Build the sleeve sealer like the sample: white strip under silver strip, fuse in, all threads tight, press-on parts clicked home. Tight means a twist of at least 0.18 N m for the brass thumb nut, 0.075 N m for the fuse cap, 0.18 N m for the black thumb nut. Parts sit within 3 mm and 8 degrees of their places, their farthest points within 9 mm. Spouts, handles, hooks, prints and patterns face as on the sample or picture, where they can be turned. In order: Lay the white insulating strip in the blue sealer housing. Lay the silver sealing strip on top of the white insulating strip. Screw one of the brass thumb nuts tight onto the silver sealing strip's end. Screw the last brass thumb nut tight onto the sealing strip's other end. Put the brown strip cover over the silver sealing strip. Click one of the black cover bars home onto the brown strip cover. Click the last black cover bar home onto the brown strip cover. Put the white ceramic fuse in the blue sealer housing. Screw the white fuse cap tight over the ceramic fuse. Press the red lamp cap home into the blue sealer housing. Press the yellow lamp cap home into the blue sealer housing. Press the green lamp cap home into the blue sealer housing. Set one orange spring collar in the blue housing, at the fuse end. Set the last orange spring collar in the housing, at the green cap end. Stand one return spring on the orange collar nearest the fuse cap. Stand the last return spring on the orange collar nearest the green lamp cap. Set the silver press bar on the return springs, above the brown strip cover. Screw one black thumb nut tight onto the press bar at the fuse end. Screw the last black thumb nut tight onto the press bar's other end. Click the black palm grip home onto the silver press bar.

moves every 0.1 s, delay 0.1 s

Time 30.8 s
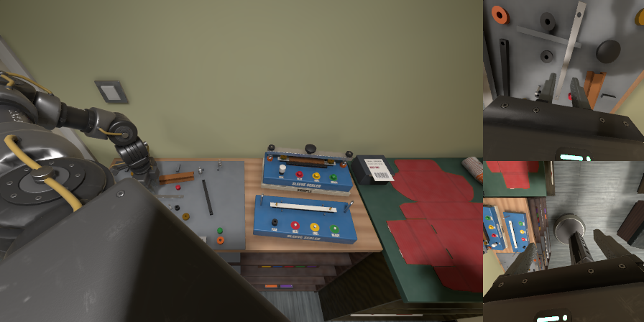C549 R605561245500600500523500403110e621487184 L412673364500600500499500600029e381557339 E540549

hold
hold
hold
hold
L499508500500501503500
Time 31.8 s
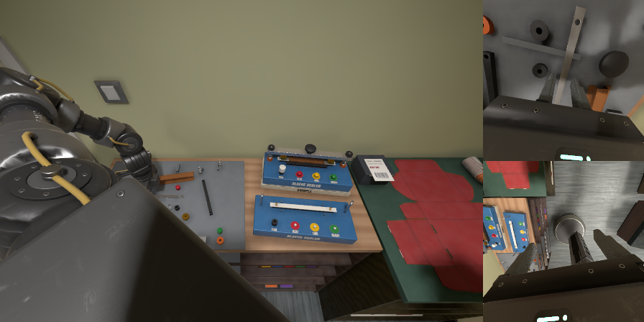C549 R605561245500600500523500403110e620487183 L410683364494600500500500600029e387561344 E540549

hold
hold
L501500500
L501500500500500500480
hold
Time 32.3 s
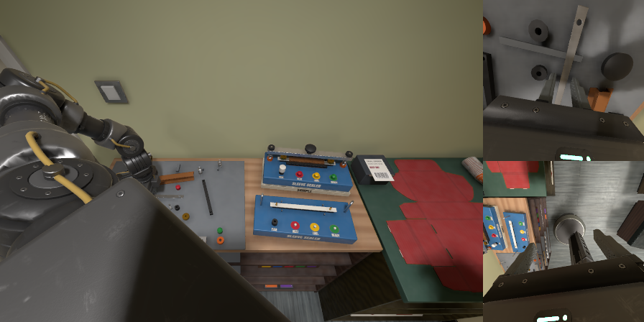C549 R605561245500600500523500403110e620487184 L410684364494600500500500600029e387562345 E540549

hold
hold
hold
hold
L500500500500500500495
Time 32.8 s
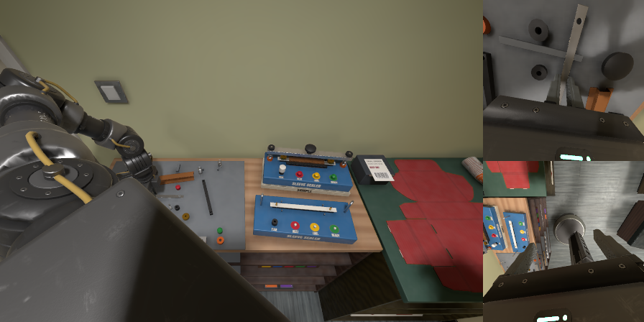C549 R605561245500600500523500403110e620487184 L410684364494600500500500600013e387562345 E540549

L500500500500500500504
hold
hold
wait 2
L500484500
L503469500
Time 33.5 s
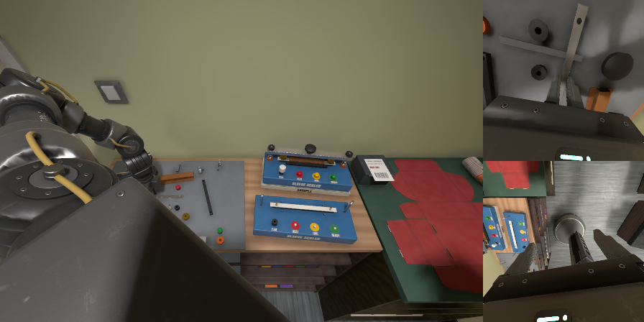C549 R605561245500600500523500403110e620487184 L410684364494600500500500600013e386561344 E540549

L516463498
L532466495
L545471494500501500500
L552476495
L554479494499501499500
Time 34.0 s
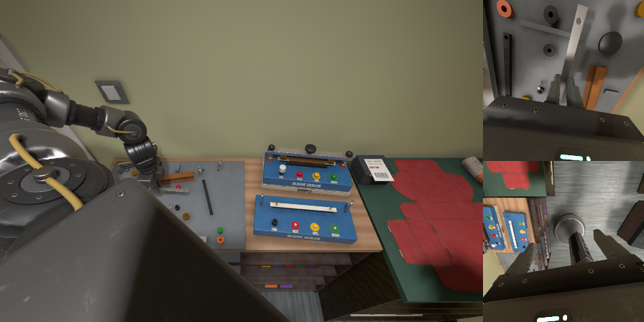C548 R605561245500600500523500403110e621487184 L423667362495600501501499600013e386558344 E540549

L554480493499501499500
L552480493500501499500
L552479493500501499500e536499526
L553479493500501499500
L554479493
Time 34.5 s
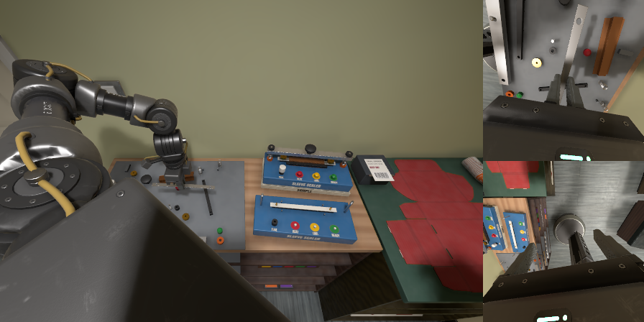C549 R605562245500600500523500403110e621487184 L453657358496600501503499600013e402559356 E540549

L554480493499501500500
L553480493499502499500e551491523
L554480493e555481522
L553482493e558478519
L555488492500501499500e559485515
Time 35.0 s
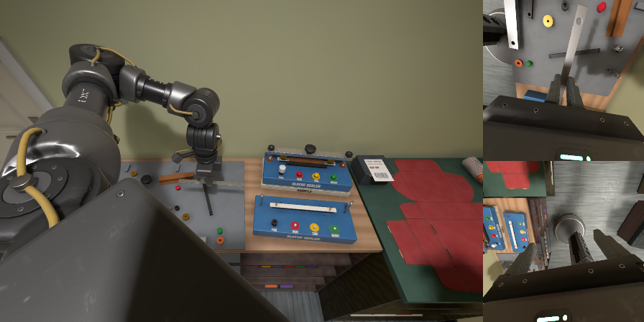C549 R605562245500600500523500403110e621487184 L477647355497600500505500600013e428553367 E540549

L556495492e559493510
L557499493500501499500
L557500493500501499500
L556501493500502499500
L556501492
